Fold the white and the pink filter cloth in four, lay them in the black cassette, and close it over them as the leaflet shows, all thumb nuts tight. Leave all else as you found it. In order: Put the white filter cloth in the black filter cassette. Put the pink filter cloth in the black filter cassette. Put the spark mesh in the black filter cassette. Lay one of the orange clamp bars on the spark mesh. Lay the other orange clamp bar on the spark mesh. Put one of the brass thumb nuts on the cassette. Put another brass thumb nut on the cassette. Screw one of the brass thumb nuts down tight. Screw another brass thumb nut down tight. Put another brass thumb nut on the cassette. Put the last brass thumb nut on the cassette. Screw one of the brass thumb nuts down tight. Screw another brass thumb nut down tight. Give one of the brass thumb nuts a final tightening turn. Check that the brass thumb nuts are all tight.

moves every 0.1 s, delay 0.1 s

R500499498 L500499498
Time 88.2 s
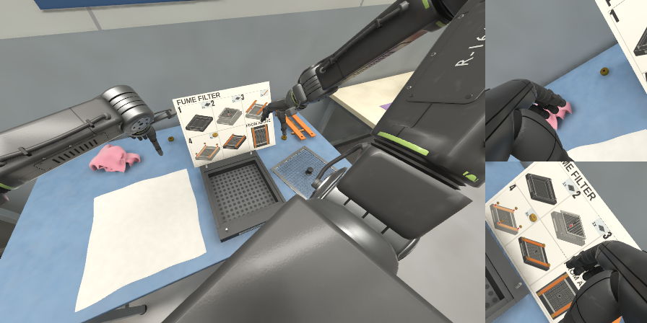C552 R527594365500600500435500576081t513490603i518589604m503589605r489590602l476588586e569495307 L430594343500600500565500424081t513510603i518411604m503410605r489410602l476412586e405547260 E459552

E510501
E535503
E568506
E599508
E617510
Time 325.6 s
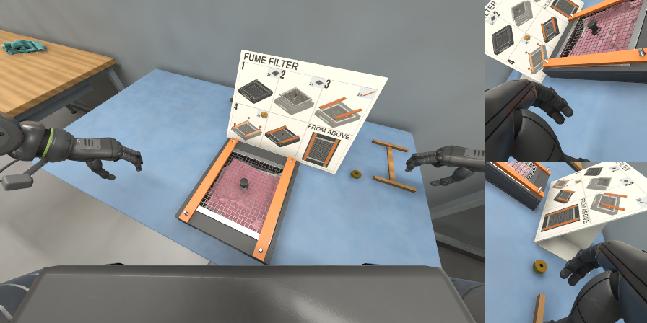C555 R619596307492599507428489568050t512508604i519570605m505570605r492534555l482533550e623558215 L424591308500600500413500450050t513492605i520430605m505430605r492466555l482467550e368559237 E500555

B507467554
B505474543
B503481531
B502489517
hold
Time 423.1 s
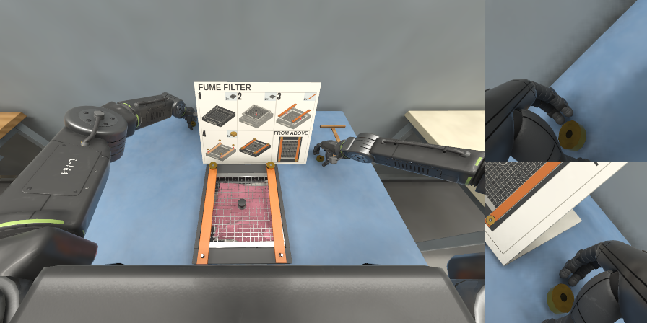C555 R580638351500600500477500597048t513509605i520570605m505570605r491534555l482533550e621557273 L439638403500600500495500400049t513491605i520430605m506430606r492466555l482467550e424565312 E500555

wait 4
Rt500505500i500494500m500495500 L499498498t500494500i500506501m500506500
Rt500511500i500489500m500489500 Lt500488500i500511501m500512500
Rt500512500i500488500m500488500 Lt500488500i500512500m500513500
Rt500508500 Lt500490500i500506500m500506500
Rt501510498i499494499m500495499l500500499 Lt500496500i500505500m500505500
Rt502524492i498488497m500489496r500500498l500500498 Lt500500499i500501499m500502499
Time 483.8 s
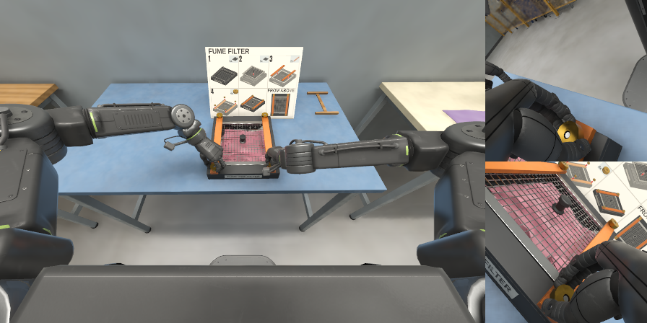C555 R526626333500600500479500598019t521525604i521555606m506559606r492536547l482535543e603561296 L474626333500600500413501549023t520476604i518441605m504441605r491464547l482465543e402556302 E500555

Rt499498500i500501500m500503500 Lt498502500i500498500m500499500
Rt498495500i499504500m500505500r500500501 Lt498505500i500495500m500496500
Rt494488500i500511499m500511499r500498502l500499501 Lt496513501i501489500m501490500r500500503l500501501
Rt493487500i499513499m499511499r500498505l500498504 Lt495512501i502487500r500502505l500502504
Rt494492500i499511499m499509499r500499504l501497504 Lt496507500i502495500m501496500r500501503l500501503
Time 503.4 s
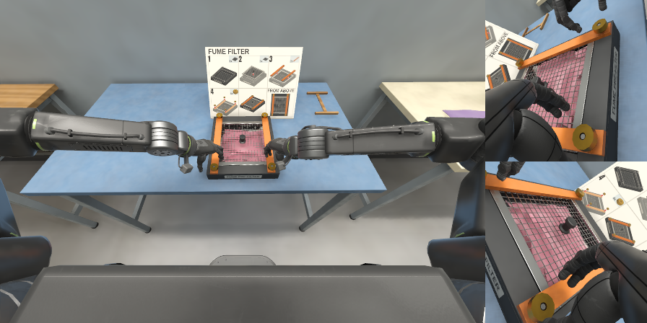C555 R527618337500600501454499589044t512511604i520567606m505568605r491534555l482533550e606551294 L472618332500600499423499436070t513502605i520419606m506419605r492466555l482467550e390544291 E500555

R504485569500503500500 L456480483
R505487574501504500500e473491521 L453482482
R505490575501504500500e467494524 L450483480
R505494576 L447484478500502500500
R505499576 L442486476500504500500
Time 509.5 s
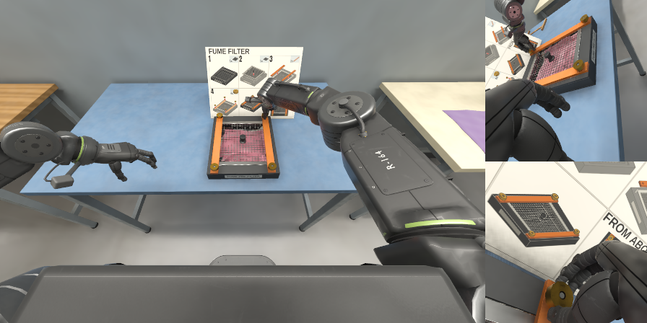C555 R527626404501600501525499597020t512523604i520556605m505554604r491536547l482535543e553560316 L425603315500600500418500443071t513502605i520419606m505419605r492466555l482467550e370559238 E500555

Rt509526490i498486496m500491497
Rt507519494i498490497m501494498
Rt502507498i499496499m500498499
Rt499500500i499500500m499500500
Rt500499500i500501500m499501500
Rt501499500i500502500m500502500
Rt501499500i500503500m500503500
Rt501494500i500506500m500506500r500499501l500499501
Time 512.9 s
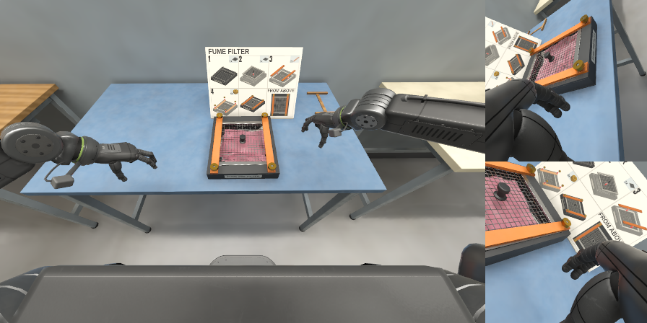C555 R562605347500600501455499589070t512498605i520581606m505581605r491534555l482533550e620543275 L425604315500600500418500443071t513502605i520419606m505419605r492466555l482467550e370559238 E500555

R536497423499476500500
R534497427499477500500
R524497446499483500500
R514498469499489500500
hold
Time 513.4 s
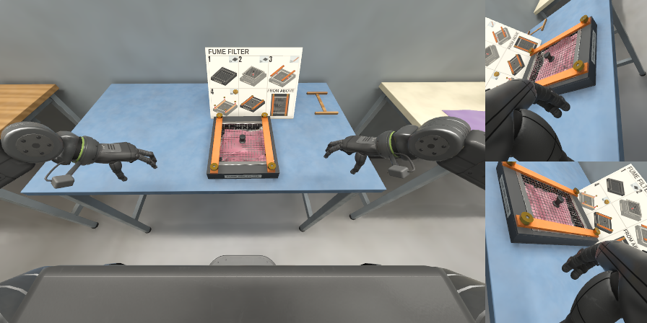C555 R574604320500600502431499573070t512498605i520581606m505581605r491534555l482533550e629557240 L425603315500600500418500443071t513502605i520419606m505419605r492466555l482467550e370559239 E500555

hold
hold
hold
hold
hold
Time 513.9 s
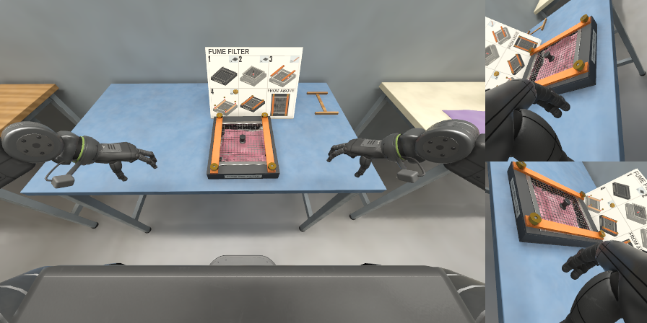C555 R575604319500600501430500571070t512498605i520581606m505581605r491534555l482533550e629557239 L425604315500600500418500443071t513502605i520419606m505419605r492466555l482467550e370559238 E500555

hold
R500500499
hold
L500500499
hold
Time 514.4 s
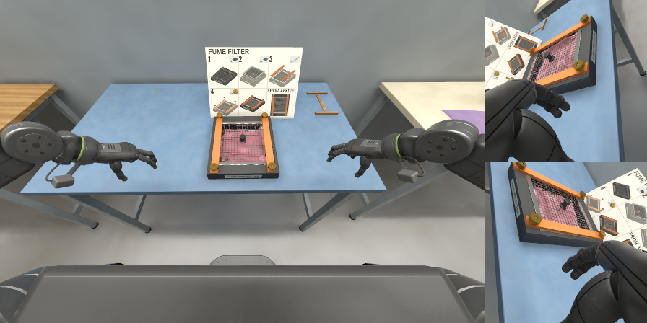C555 R575604319500600501430500571070t512498605i520581606m505581605r491534555l482533550e629557239 L425604315500600500418500443071t513502605i520419606m505419605r492466555l482467550e370559238 E500555

hold
hold
hold
hold
hold
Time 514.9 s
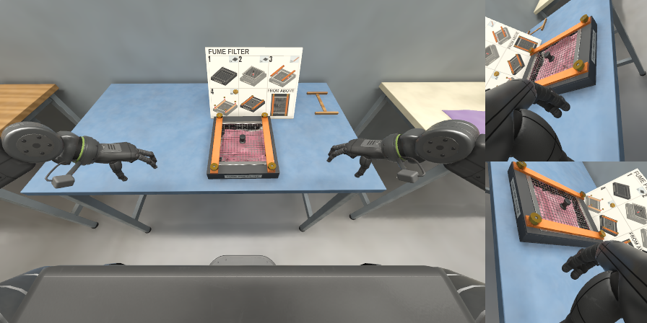C555 R575604319500600501430500571070t512498605i520581606m505581605r491534555l482533550e629557239 L425604315500600500418500443071t513502605i520419606m505419605r492466555l482467550e370559238 E500555

done
